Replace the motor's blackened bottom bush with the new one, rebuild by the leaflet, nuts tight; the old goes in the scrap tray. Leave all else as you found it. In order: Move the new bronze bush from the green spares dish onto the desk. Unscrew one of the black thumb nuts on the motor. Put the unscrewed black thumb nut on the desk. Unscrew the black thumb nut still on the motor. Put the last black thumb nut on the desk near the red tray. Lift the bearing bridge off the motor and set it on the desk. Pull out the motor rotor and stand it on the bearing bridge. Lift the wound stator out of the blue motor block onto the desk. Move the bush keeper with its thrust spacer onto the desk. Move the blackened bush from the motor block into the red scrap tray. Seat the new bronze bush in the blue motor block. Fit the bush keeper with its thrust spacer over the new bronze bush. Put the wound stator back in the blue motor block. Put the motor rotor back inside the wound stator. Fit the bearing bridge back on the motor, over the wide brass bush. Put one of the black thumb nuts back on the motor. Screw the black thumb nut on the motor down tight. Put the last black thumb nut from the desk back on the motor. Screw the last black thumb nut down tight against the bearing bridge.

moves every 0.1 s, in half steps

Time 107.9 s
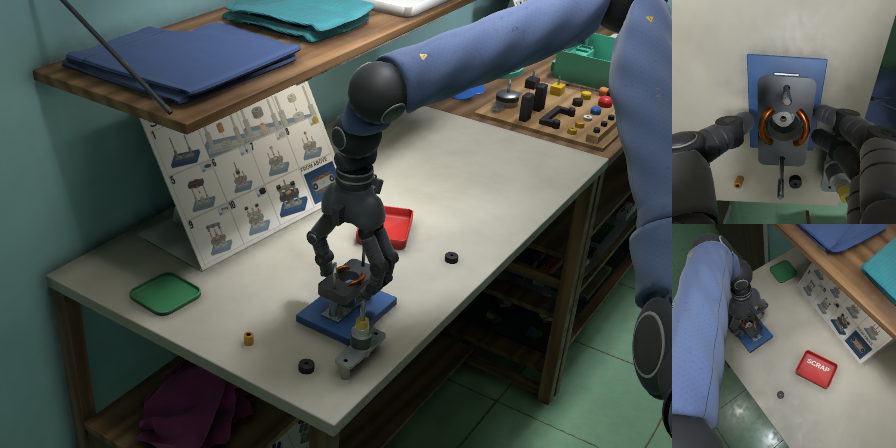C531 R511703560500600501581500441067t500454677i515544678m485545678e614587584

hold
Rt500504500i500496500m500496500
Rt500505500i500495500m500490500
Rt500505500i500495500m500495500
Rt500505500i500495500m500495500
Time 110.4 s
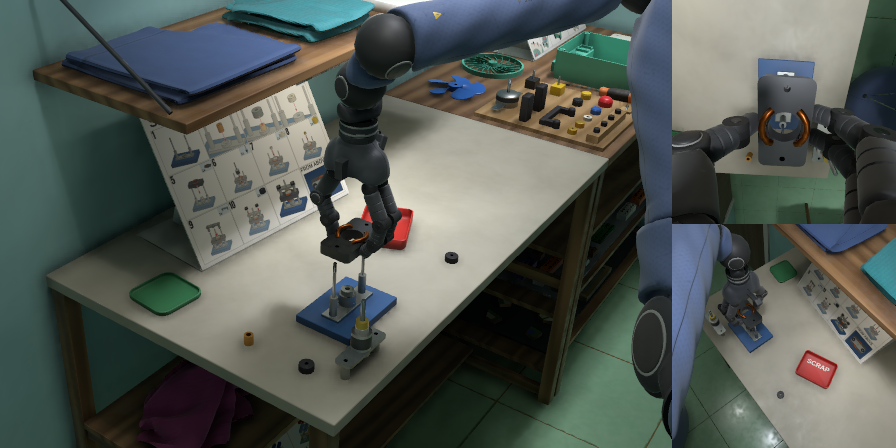C531 R512682561500600501581501441052t500463676i515537678m485537678e621577576

R556462546e559476473
R572480561e571468464
R578502566e570490481
R576522565e562516505
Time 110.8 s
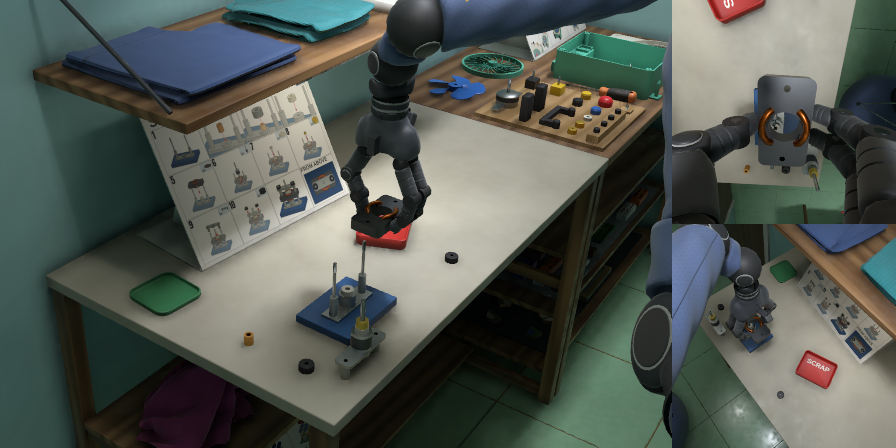C531 R526678573499600500581500441052t500463676i515537678m485537678e637573571

R569544561e552532518
R561558555e542534520
R551572542
R541580532
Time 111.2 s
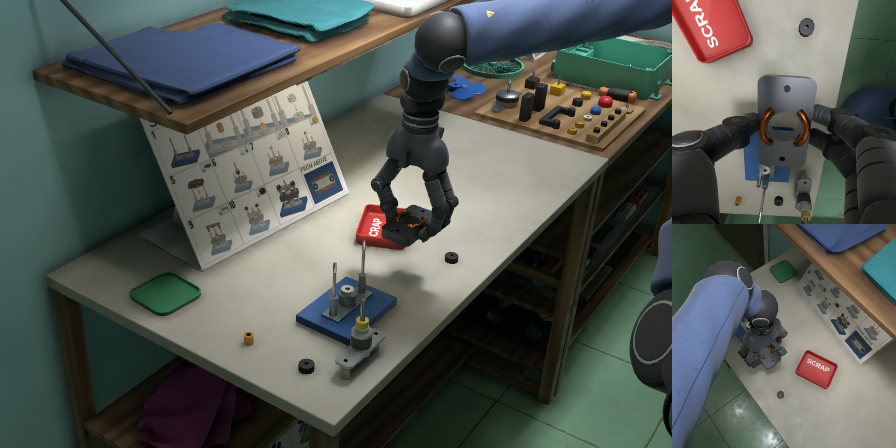C531 R539692586499600499581500441052t500463676i515537678m485537678e647580576

R530586523
R519584515
R511570506
R504550498
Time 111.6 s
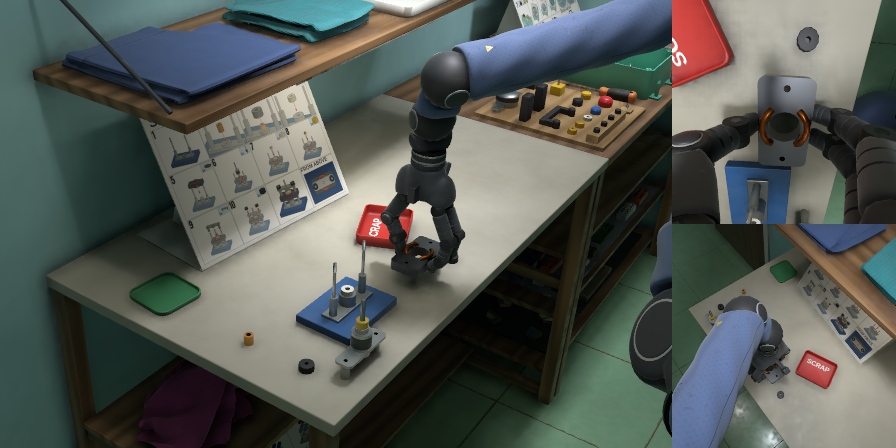C531 R544711590500600500581500441052t500463676i515537678m485537678e648589582

R502530497
R501520498t500515496i500487497m500487497
R501508498t500505499i500496499m500495499
Rt500499500i500501500m500501500
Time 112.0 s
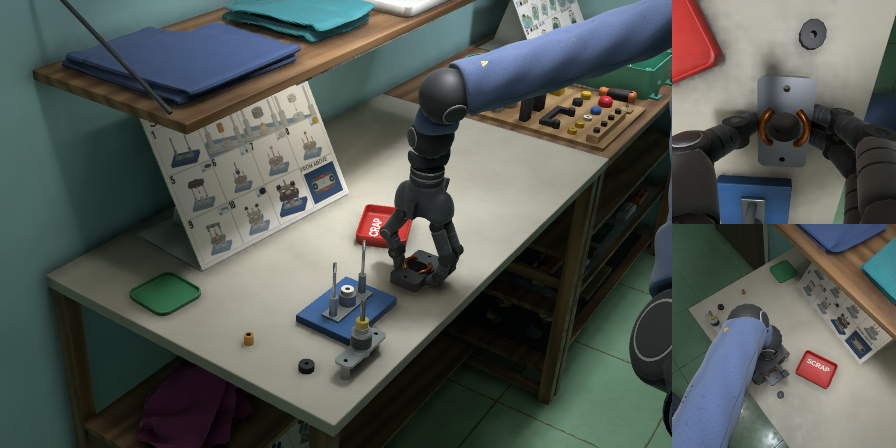C531 R544717590500600500581500441053t500462676i515538678m485537678e647591584

Rt500498500i500502500m500502500
Rt500497500i500503500m500503500
Rt500497500i500504500m500504500
Rt500495500i500504500m500505500
Rm500503500
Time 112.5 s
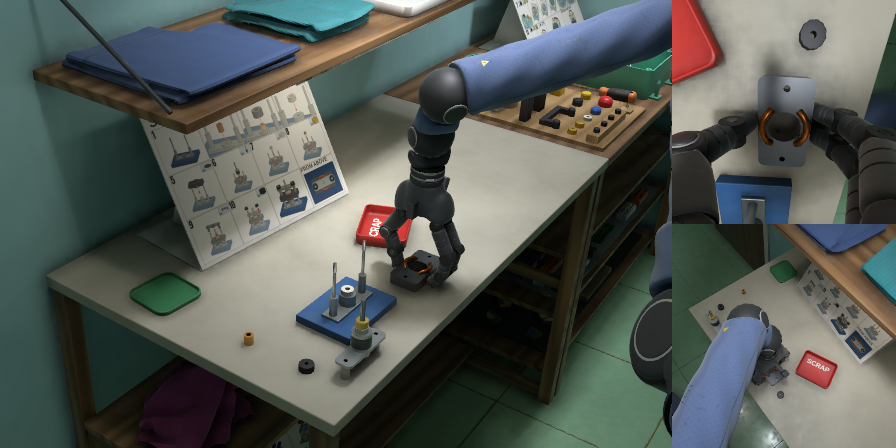C531 R544716590500600500581500441062t500457676i515542678m485542678e647591584

Rt500498500
hold
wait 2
R501486498
R501476498
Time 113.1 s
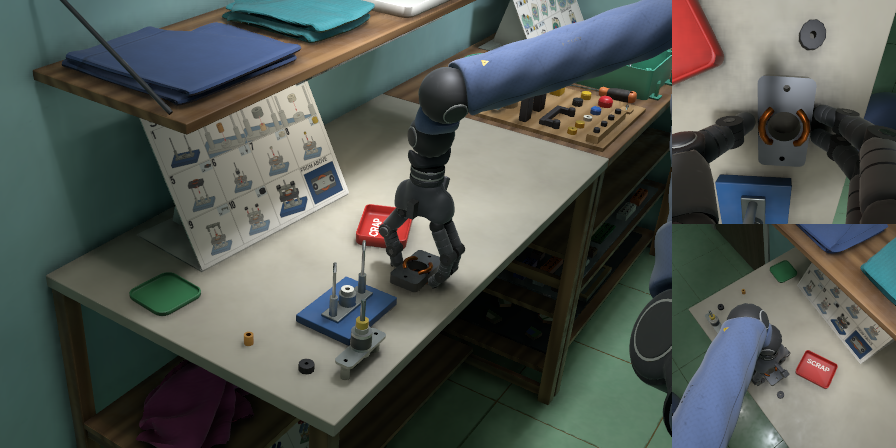C531 R544716590500600500581500441066t500455676i515543678m485543678e647591584

R501474498
R501476498
R501484498
hold
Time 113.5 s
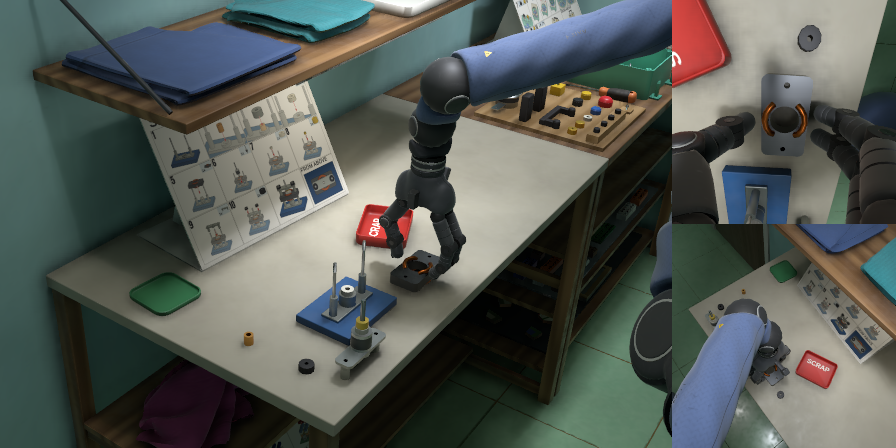C531 R544711590500600500581500441066t500455676i515543678m485543678e648589582

hold
Rt500499500
Rt500493503i500507502m500507502
Rt500477505i500522504m500522504
Rt500467503i500535502m500535502
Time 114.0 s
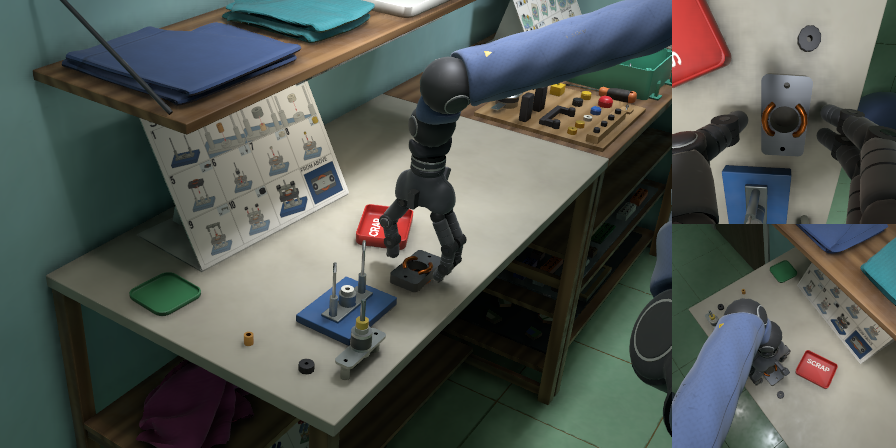C531 R544711590500600500581500441095t500440681i515558682m485558682e648589582

Rt500465499i500534499m500534499
Rt500477496i500526496m500526496
Rt500485496
hold
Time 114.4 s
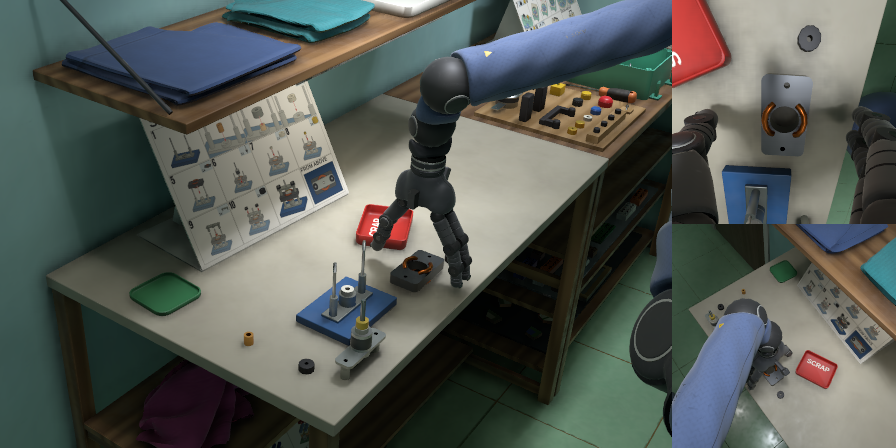C531 R544711590500600500581500441152t500409677i515589679m485589679e648589582

Rt500497499
R501494498t500504500i500497500m500497500
R501480498t500513500i500489500m500489500
R501464496i500489500m500489500
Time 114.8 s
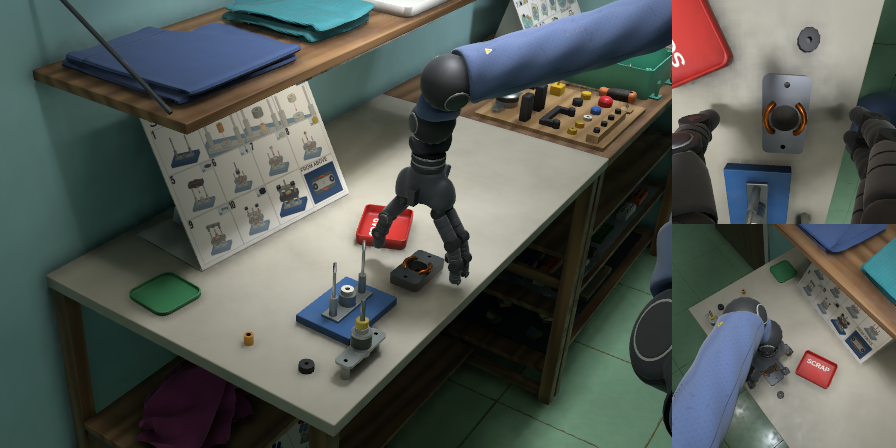C531 R544709590500600500581500441143t500417677i515582679m485582679e648589582

R495442491t500510499i500490499m500490499
R484428482t500507499i500490499m500490499
R466428466t500506500i500489500m500489500
R450436451t500506500i500488500m500488500
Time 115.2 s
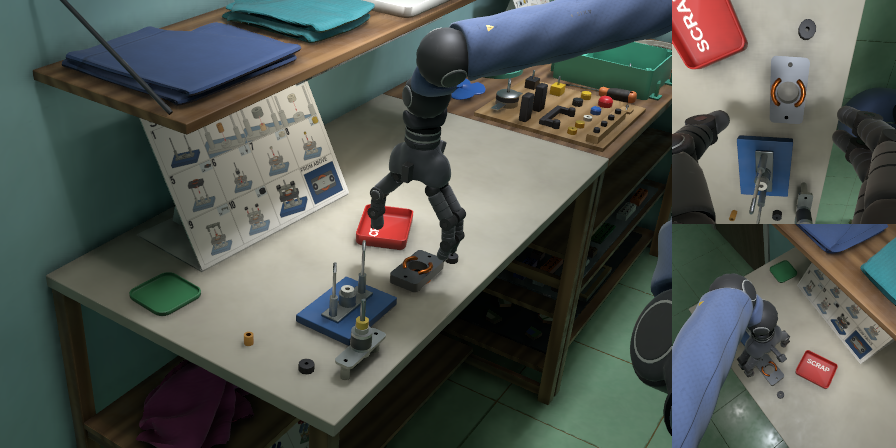C531 R538695584500600501581501441120t500426677i515569678m485569678e647583578

R439450442498498499500t500507500i500488500m500488500
R432462437t500507500i500489500m500488500
R429472435t500508500i500488500m500488500e428484497
R430476433t500508500i500488500m500488500
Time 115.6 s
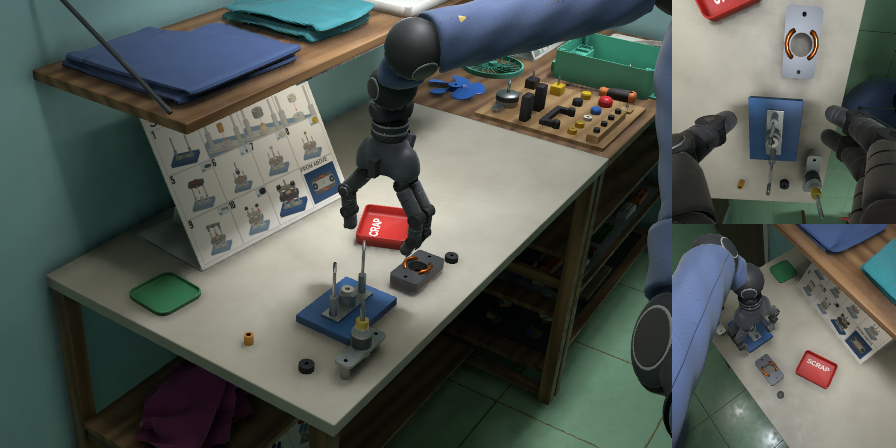C531 R523688571501600501581500442097t500435677i515554678m485554678e633577576

R435480437t500509500i500488497m500488496
R443484446t500509500i500488491m500488491
R460488461t500510500i500487485m500487484
R474488475t500509500i500488486m500488486
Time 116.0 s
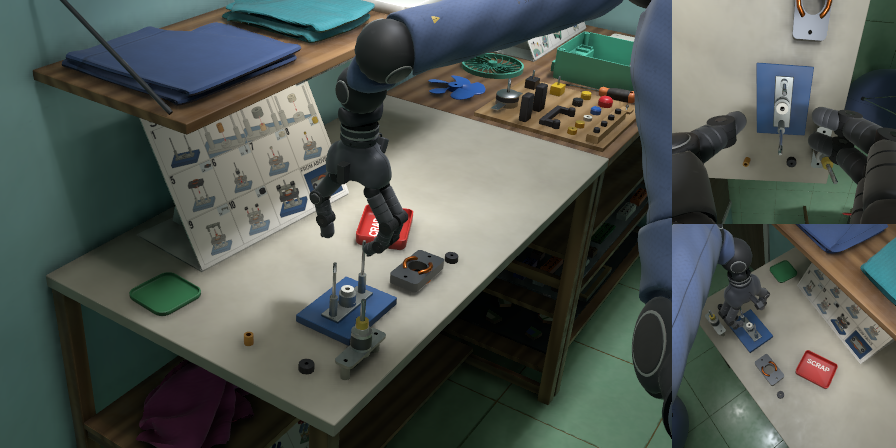C531 R512685561501600501581500442068t500447677i515537666m485536666e620574574

R488492486t500511494i500490491m500490491
R498496493t500512488i500497496m500497497
Rt500512484i500498498m500497499
Rt500512487i500498499
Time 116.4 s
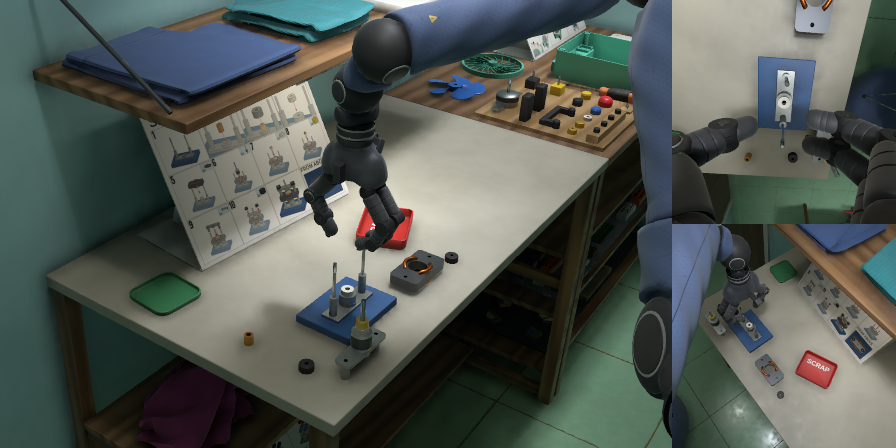C531 R511685560500600500581500442046t500462663i515531660m485530660e619574574

Rt500508494i500499500m500499500
Rt500501504i500496499m500496499
Rt500495504i500499500m500499500
Rt500500498
